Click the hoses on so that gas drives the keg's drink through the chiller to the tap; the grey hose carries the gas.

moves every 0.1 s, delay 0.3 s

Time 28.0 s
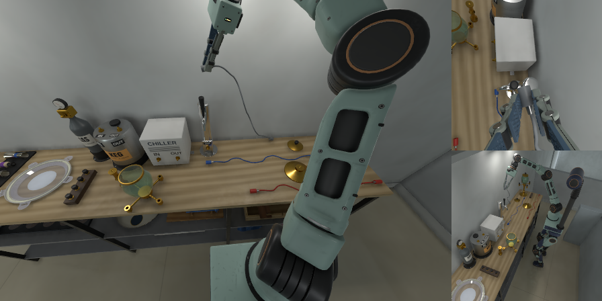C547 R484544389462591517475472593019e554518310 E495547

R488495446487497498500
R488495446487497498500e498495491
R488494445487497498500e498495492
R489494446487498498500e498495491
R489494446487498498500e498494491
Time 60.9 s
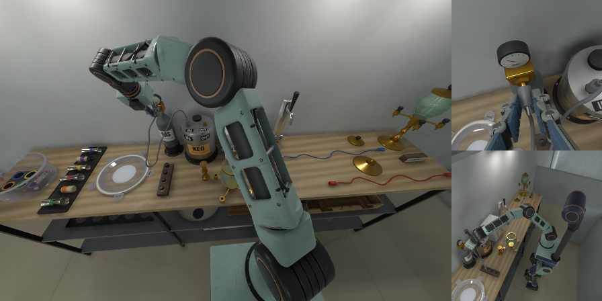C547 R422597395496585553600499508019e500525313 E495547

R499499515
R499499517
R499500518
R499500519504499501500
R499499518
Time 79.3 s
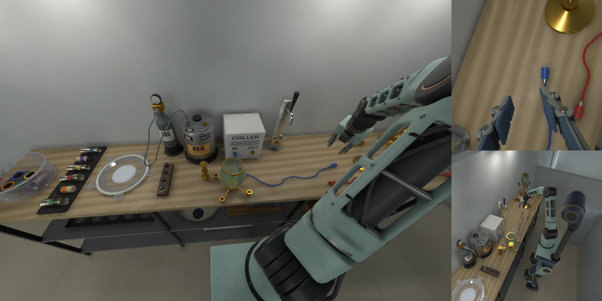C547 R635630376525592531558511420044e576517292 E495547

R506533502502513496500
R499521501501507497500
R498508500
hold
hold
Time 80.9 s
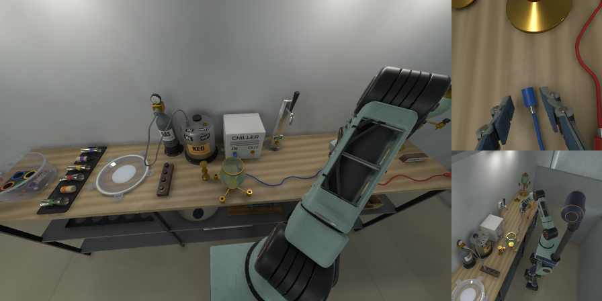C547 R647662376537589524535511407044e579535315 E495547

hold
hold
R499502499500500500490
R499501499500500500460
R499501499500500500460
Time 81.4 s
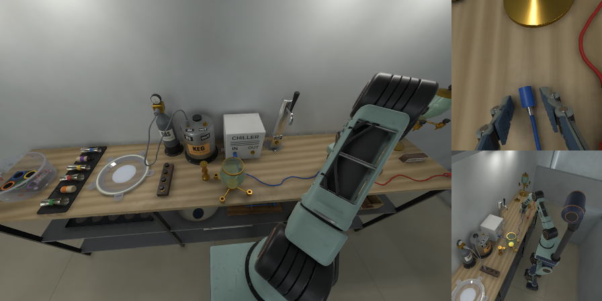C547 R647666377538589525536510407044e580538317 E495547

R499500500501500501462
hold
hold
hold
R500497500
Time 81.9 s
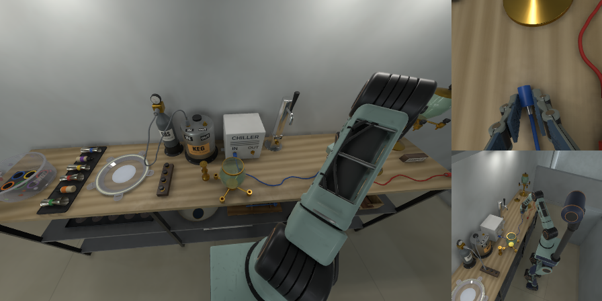C547 R647666376537589525536511407020e580537316 E495547

R500483500500501500500
R500468500501502501500
R499461500506504506500
R500462499510507510500
R500463498512508512500e521483453
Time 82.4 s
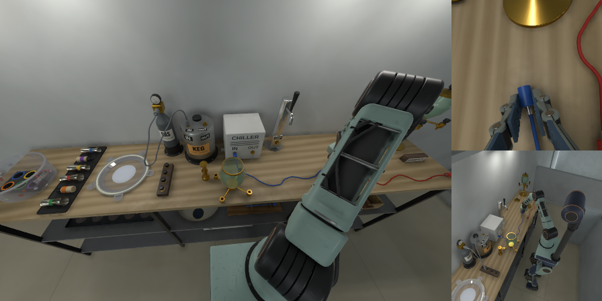C547 R647661376537589525535511407019e578533313 E495547

R498463498513508512500
R497462496514508512500
R495462494513508512500
R493464491513508512500
R491466489513508513500
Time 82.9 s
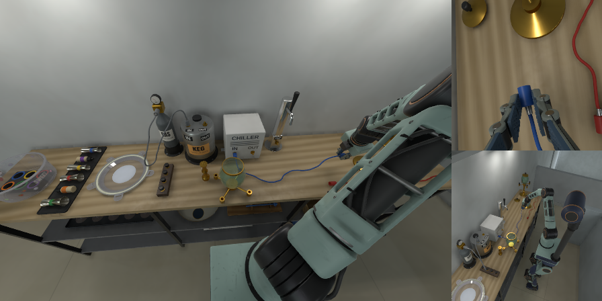C547 R646640376526589539518535408019e586524290 E495547

R490467487513508513500
R488468486513508512500
R482471488513508512500
R475473490512508512500
R466477495511509513500
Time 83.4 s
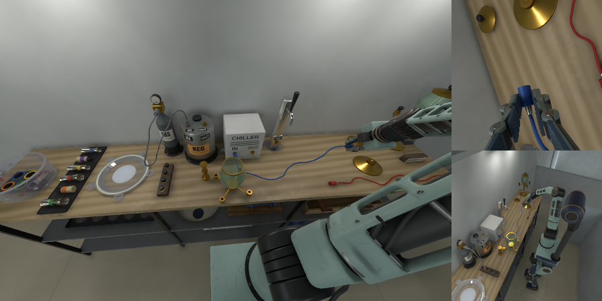C547 R642622371515583554496556417019e586518273 E495547

R457481501509511514500e481489479
R452488507506511514500
R449493510505512514500
R447496513505512514500
R447498513506512514500
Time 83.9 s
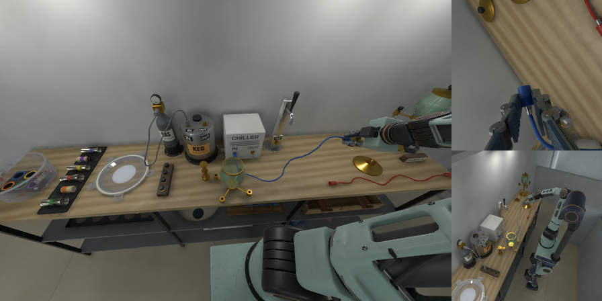C547 R627607367509572569468568433019e579512256 E495547

R447498514506512514500
R447498513505512514500
R447497514505511514500
R448497514506511515500
R449497513506512515500
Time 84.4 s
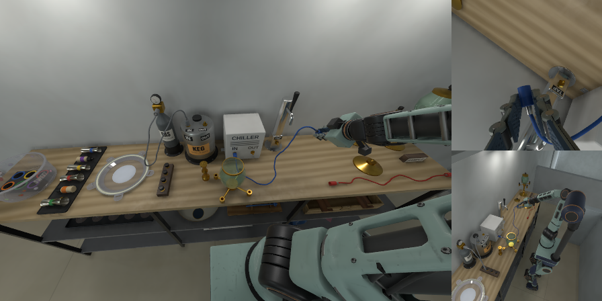C547 R596605374508567574435560453019e567507254 E495547

R448497514505512514500e517508507
R446497514505511514500e518508515
R447497514506511514500e518509523
R448497514506512514500e514508530
R447497514505512514500e505506537
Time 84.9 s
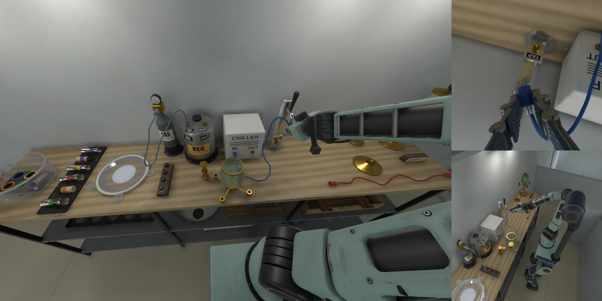C547 R567603381509562578413543476019e574509257 E495547

R447497513505511514500e496502541
R447496513506511515500e488501543
R448495513505512515500e481501544
R446495511505512514500e475502544
R445495508505510512500e472502541
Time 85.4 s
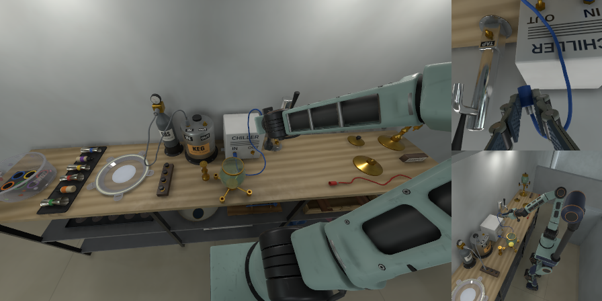C547 R538602388511557581402519500019e574512277 E495547

R445494505505507510500e471504538
R444492501504503505500e470504532
R444491497504499501500e469503526
R444490495504497499500e468504523
R446491495504496498500e468506524
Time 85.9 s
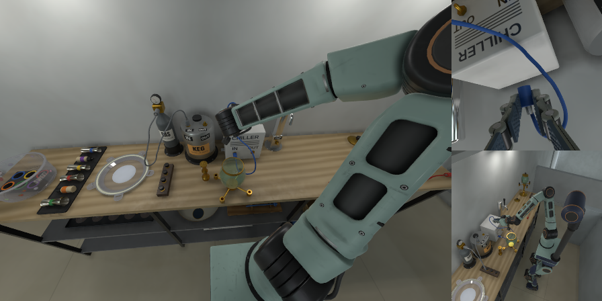C547 R509599392515552584402497520019e559513298 E495547

R452498504504496498500e471512528
R460505514503497499500
R473510520502497499500
R486510519502497499500
R495506512
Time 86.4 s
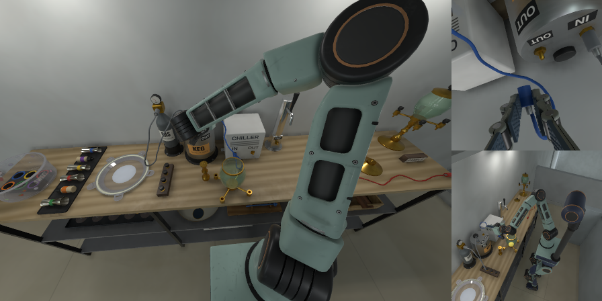C547 R481596393513546588401499515019e542518313 E495547

R499502504
hold
R500500500
hold
hold
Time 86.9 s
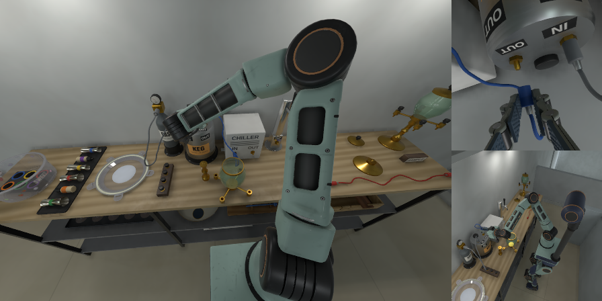C547 R476600399511544589401500513019e540522319 E495547

R500503498
R500507495501501500500
R501509494
R500509495
R500508497
R500508499
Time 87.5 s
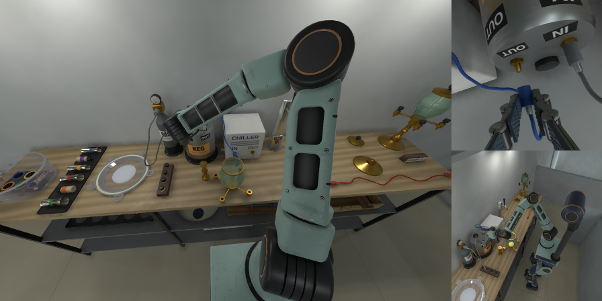C547 R476602398512544589401500513019e539523320 E495547

R500507501
R500506501
R500505501
R500504501
R500505501
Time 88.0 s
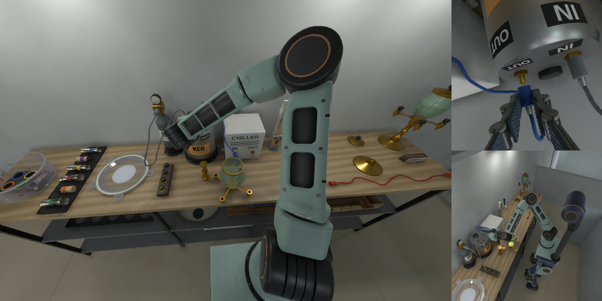C547 R476606397512544589401500513019e538525322 E495547

R500506500
R500505499
hold
hold
R500508500498500500500
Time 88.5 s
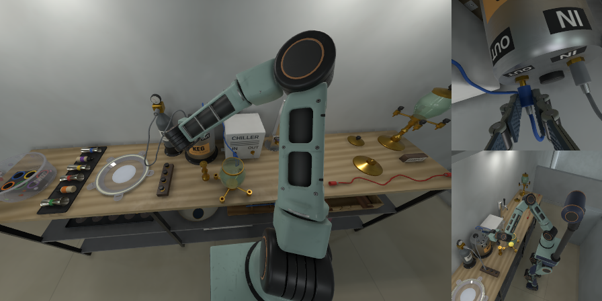C547 R476608397512543590401500513019e537526323 E495547

R500512500497500500500
R500513500496500500500
R500513500
R500515500
R500516500
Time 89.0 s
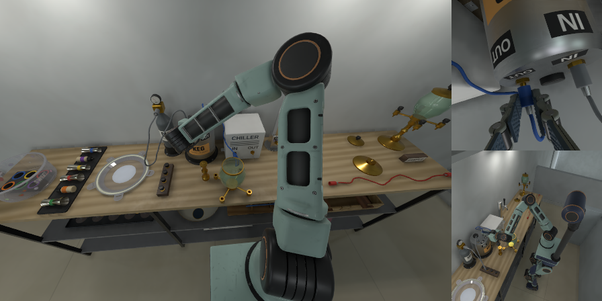C547 R476609398512543590401500514019e536527324 E495547

R500517500495499500500
R500518500
R500519500
R500520500494500500500
hold
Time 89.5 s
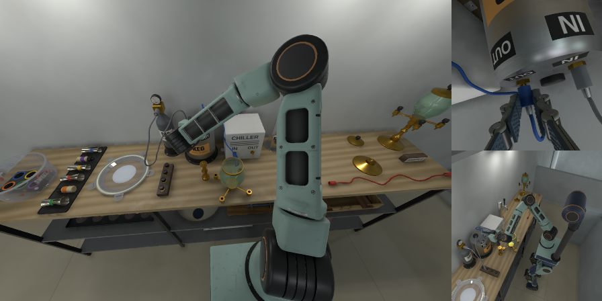C547 R475610398512542590401500513019e536527326 E495547

R500517500
R500512500
R500507500496500500500
R500502500498500500500
R500498500499500500500e504499499
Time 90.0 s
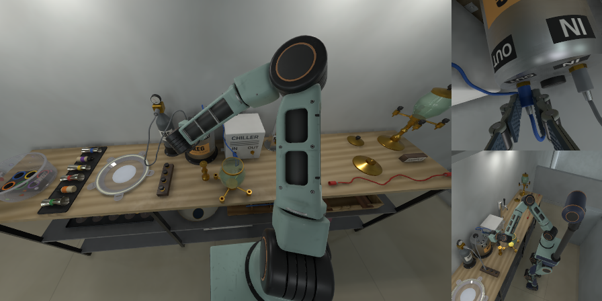C547 R475610398512542590401500513019e536528326 E495547

R500497500500500500500
hold
hold
R500497500501500500525
hold
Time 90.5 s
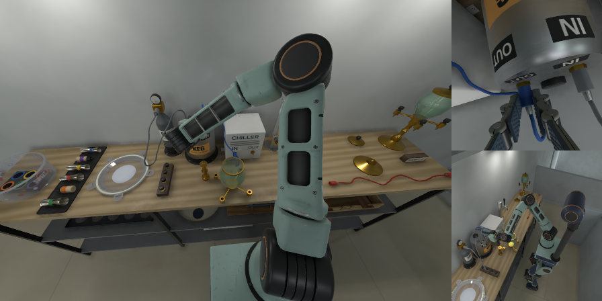C547 R476610397512544589401500513019e537527324 E495547

hold
hold
hold
hold
R502498494
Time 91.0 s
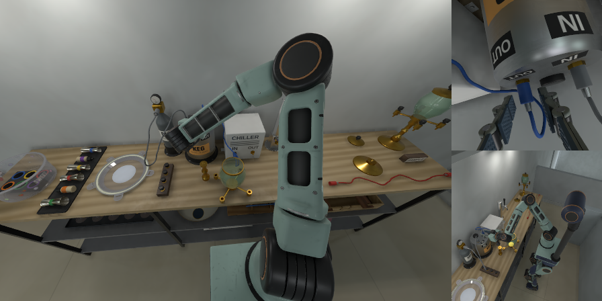C547 R476609397512543589401500513044e537527324 E495547

R505492482499499499500
R507490479499495497500
R508492487499489494500
R510496496499485492500
R510497498499483492500e526486476
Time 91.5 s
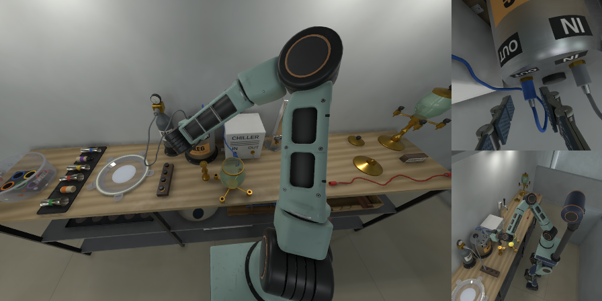C547 R477607392511544589401501512044e538524321 E495547

R510497498498483492500e527487474
R510498498498483491500
R510498498499483491500
R510499498499483492500
R511499498499483492500
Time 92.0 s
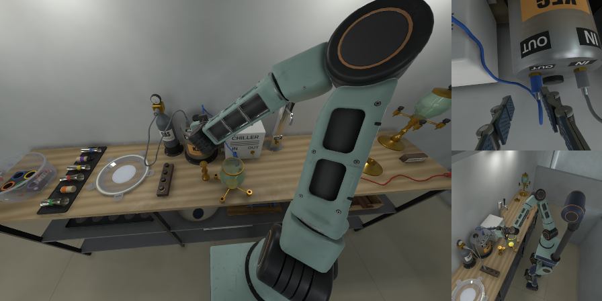C547 R482605390491546589403515482044e550516308 E495547

R511500497499483491500
R511501496499483491500
R510501496498483492500
R511501497498483492500
R511501497499483492500
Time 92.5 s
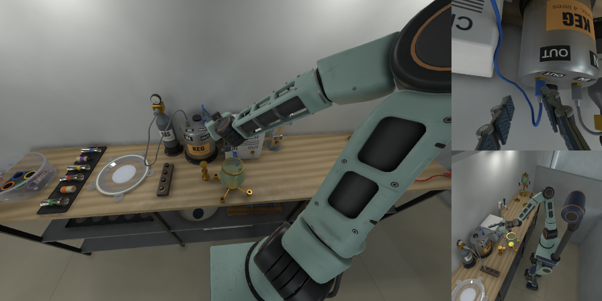C547 R488604389471550582417530452044e560511294 E495547

R511502496499483492500
R511501496499483492500
R510501496498483492500
R510502496498483492500
R516503494501484492500
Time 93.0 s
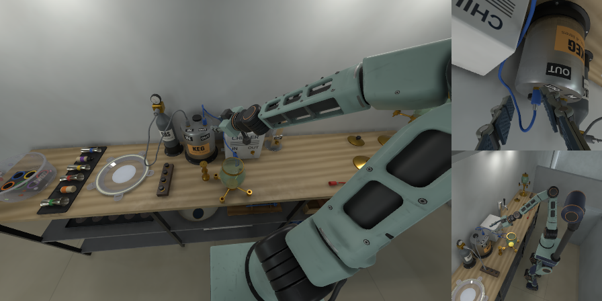C547 R493604387454557568442539428044e570512285 E495547

R525504491506485492500
R531504488510486492500
R533505488511486492500
R532505488510486493500
R531506487510486493500
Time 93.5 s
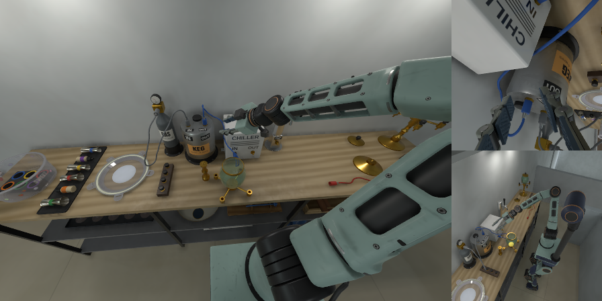C547 R503605383445562556473550418044e580516281 E495547

R531507487510487492500
R532507487510486492500
R531507487510486492500
R532507487510486492500
R532507487509486492500
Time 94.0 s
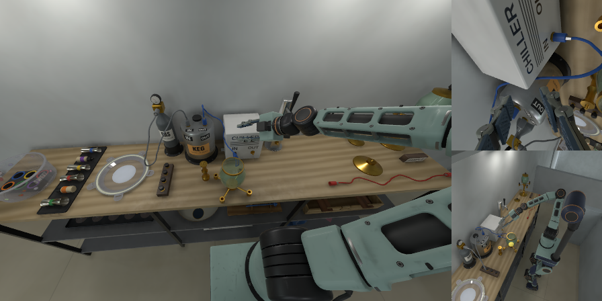C547 R521608376440559554503569427044e598528269 E495547

R532507488509487493500
R531507488510487493500e517532481
R531507487510486492500e516533481
R532507487510486492500e512530483
R532507488510486492500e510527485
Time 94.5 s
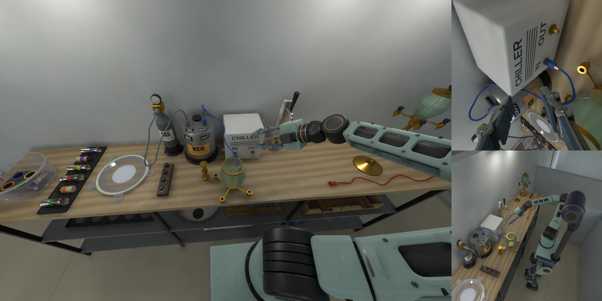C547 R540611368434557548532580449044e613548255 E495547

R532507489510486492500e509527488
R531507489509486493500
R529507490509486493500
R527506491509485493500
R525506491508484492500
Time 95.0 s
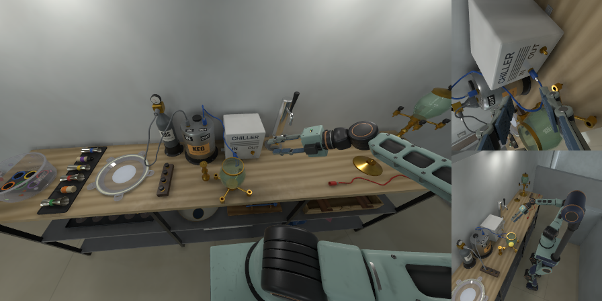C547 R556615362431558543553581475044e618562247 E495547

R525506491508484492500
R525506492508485493500e504516507
R526506492508485493500e504516508
R526506492508485493500
R526506492508484493500
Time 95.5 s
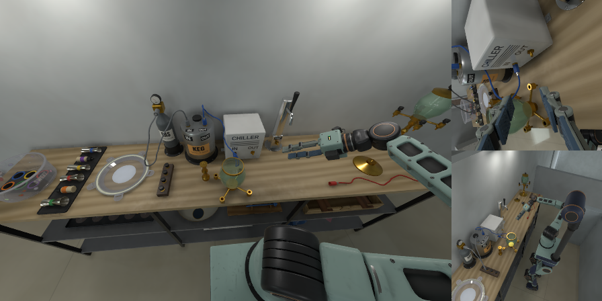C547 R571618357428561533566575506044e621572246 E495547

R526506492508484493500
R526506493508485492500
R526506493508485492500
R526507493508484493500e502509511
R526508493508484493500
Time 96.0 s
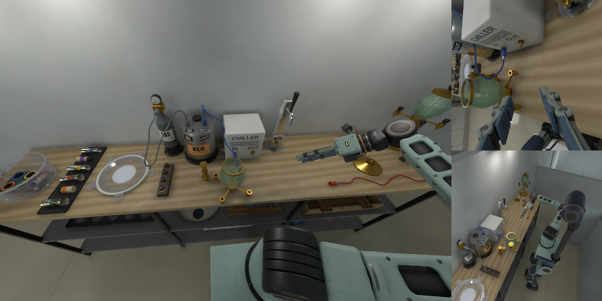C547 R587622352429567522569560540044e622580251 E495547

R526508493508485493500
R526508493508485493500
R527508494508484493500
R526509495508484492500e500505509
R525510496508485492500
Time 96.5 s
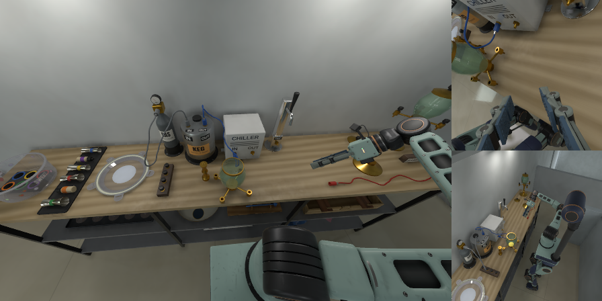C547 R600626349433573514561544565044e623583255 E495547

R525510496508485493500
R526510496509484493500e500495507
R526512497509484493500e499491505
R526513498508484492500e499495507
R524515500508485492500
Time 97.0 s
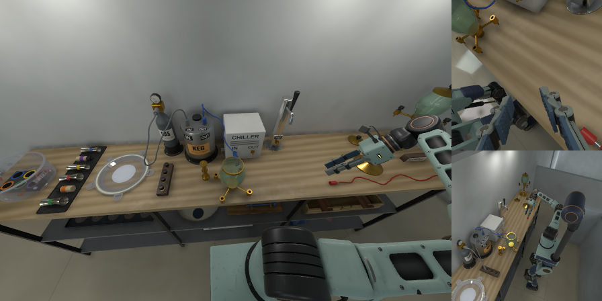C547 R615631346440580507541522588044e623584261 E495547

R524516501509485493500
R524516501509484493500
R523516502508484492500
R522516503508485492500
R523516502509485493500
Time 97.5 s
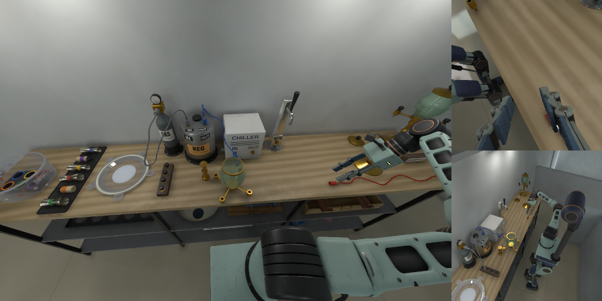C547 R629640346450586505515502599044e623584265 E495547

R518513501507488494500e501508503
R508507501
hold
R500500500500500499500
hold
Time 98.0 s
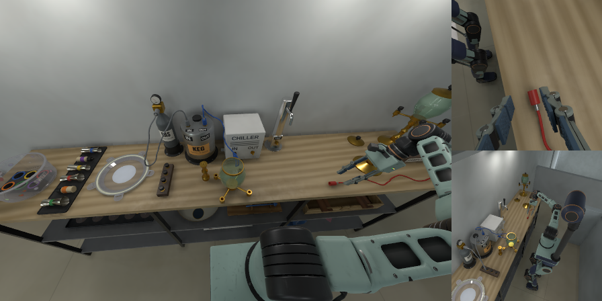C547 R638648347458591506492489599044e623588267 E495547

R499509503
R498526509500499500500
R497535511
R498532507
R499523501e500514502
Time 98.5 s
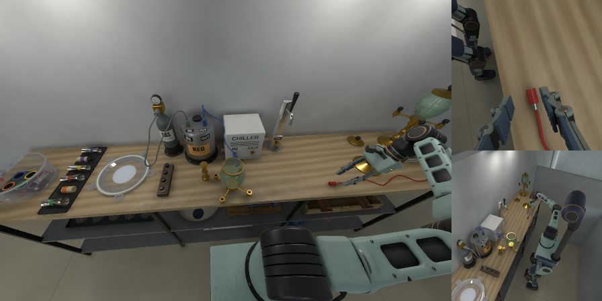C547 R638653349459591506492489599044e623590269 E495547

R501517500e499512498
R501511500
hold
hold
R501500499500500500491
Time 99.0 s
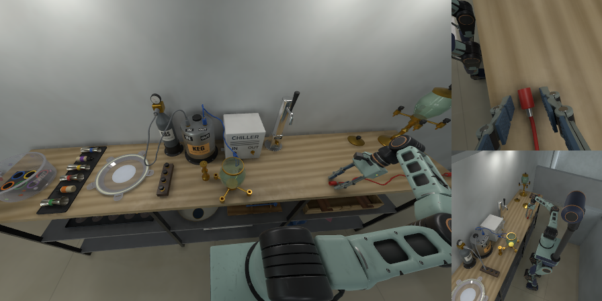C547 R638664350459591506492489599044e623595271 E495547

R501499499500500500460
R501499499500500500460
R500499500501500500463
hold
hold
hold
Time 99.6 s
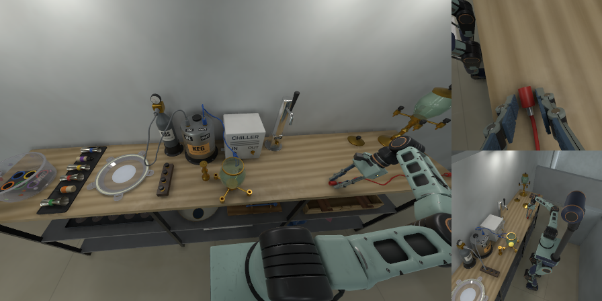C547 R638664350459591506492490599020e623596271 E495547

R500497500500501500500
R499483500499503500500
R494469501499506501500
R478468504498511502500e503486485
R462474507498516502500e502493479
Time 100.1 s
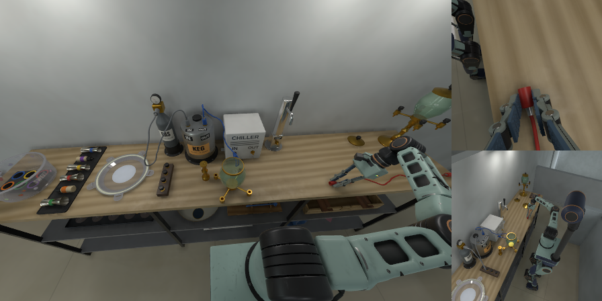C547 R638664350459591507492489599019e623595270 E495547

R454479509498519502500
R452481508498519503500
R452481508498519504500
R452482509498519504500e499489486
R453482509498519503500e499491490
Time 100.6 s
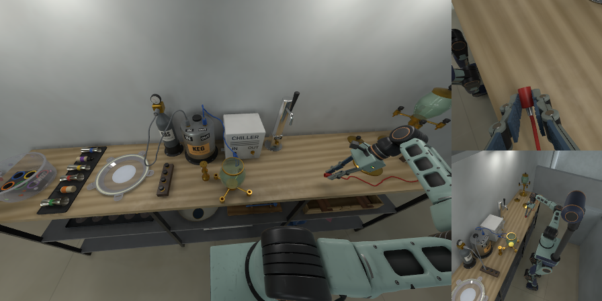C547 R624649353460591513516493598019e623589261 E495547

R453482510498519503500
R452482510498519503500
R451484510498518504500
R452489511498518504500e497481506
R453493513498519503500e497482510
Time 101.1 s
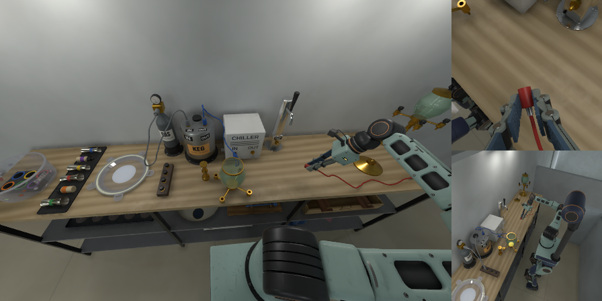C547 R595638358462589524553500585019e622578254 E495547

R455499514498519503500e496479514
R458504514498519503500e495478518
R461509514498519503500e494479522
R463514515498519502500e493479527
R464517515498519502500
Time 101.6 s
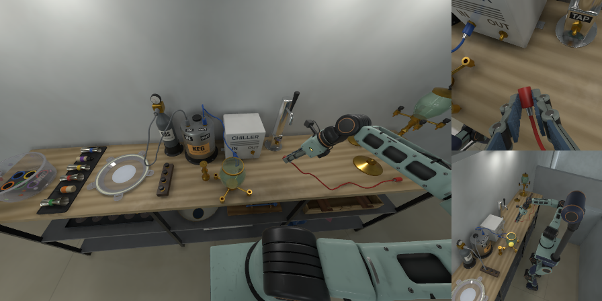C547 R569634364467589532579507561019e620566261 E495547

R465519514499519503500
R466521512499519503500
R469522509498518503500e485487538
R475522507498515502500e487494535
R482518504499512502500e490499527
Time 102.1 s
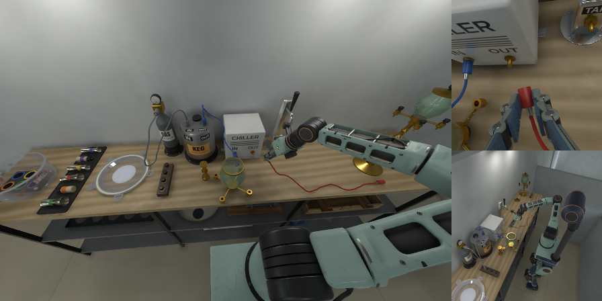C547 R549643371475589538595514530019e614554279 E495547

R490510501500507501500
hold
hold
R501500500
hold
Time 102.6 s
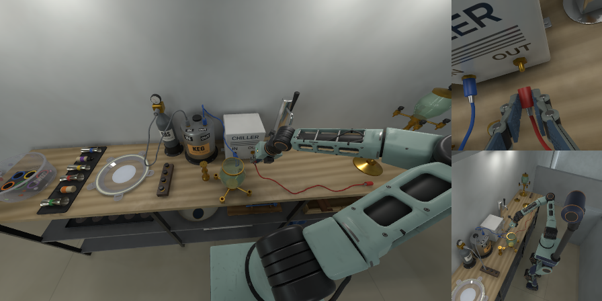C547 R538652374481590540598517509019e609553291 E495547

hold
R501499504499501500500
R501499508497501500500
R501499509497501500500
R501499509498501500500
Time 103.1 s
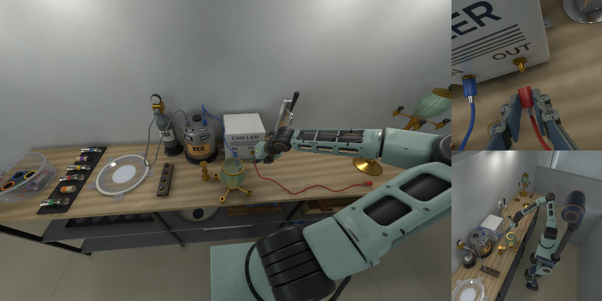C547 R538652374481590540598517509019e609553291 E495547

R501498509
R500499508
R499501507
R500502505
R500501505
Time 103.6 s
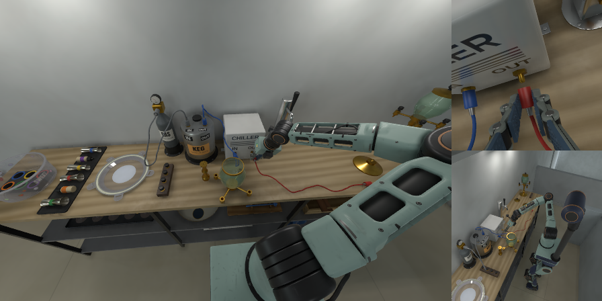C547 R539651379481591537598517507019e607553295 E495547

R500501505
R499500506
R499500508
R499500506
hold
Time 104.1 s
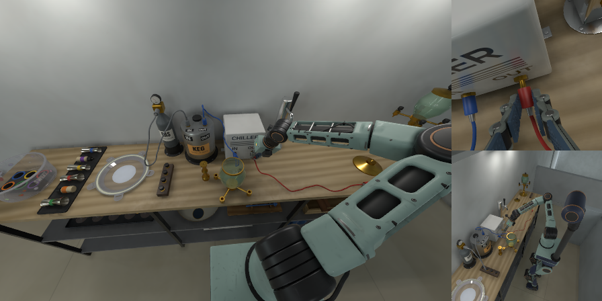C547 R539652382481591537598517507019e607554298 E495547

R500500505
R500500505501500501500
hold
hold
R500500504498500499500e500504504
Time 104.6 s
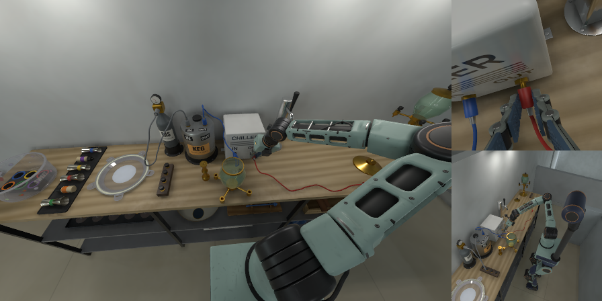C547 R539652382481592536598517507019e606554299 E495547

R501500504496499499500e499504506
R500500507
R500500511501500500500
R499500513502501500500
R500500514503501501500
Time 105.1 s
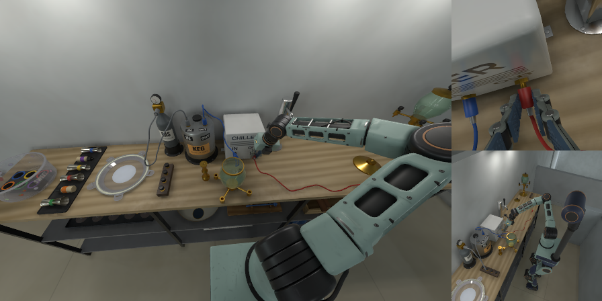C547 R539652383481593531598518507019e606555300 E495547

R500500515
R500500516
R499500517
R499500518505501500500
R499500516
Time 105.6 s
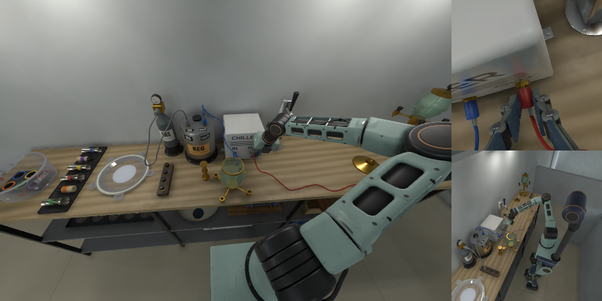C547 R538652384481593530598518507019e606556302 E495547

R499500517
hold
hold
R500500512
R500501507503500500500
